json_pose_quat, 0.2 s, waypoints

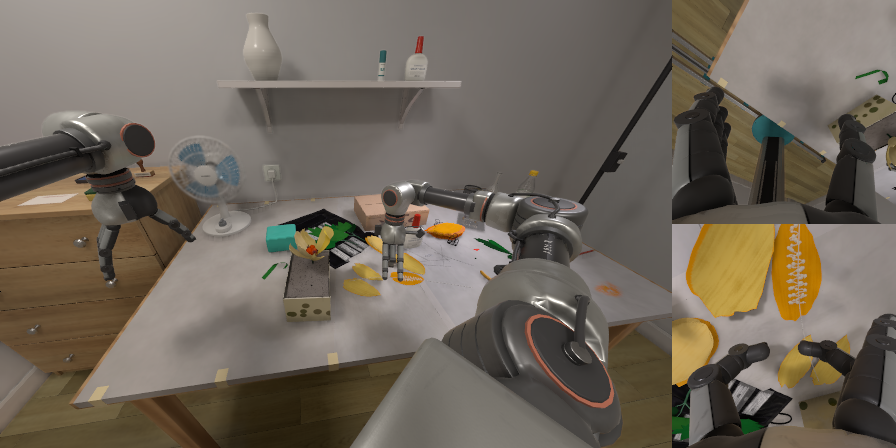R 397 -601 48, -8 9 -99, -61 78 12, 29, tips 0 -25 129, 23 99 132, 0 23 131, -23 102 129. L 668 -48 254, 0 0 -100, 0 -100 0, 126, tips 0 76 145, 23 -74 147, 0 -74 147, -23 -74 147. Base. Camera 114 -63 562, 60 -60 -53, -71 -71 0
{"right": {"position": [0.397, -0.601, 0.048], "rotation": [0.025, 0.327, -0.943, -0.054], "gripper": 0.029, "thumb": [0.000, -0.025, 0.129], "index": [0.023, 0.099, 0.132], "middle": [0.000, 0.023, 0.131], "ring": [-0.023, 0.102, 0.129]}, "left": {"position": [0.668, -0.048, 0.254], "rotation": [0.000, -1.000, 0.000, 0.000], "gripper": 0.126, "thumb": [0.000, 0.076, 0.145], "index": [0.023, -0.074, 0.147], "middle": [0.000, -0.074, 0.147], "ring": [-0.023, -0.074, 0.147]}, "base": [0.000, 0.000, 0.000]}

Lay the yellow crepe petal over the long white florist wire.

{"right": {"position": [0.412, -0.619, 0.060], "rotation": [0.021, 0.252, -0.966, -0.046], "gripper": 0.030, "thumb": [0.000, -0.024, 0.129], "index": [0.023, 0.103, 0.129], "middle": [0.000, 0.023, 0.130], "ring": [-0.023, 0.103, 0.129]}}
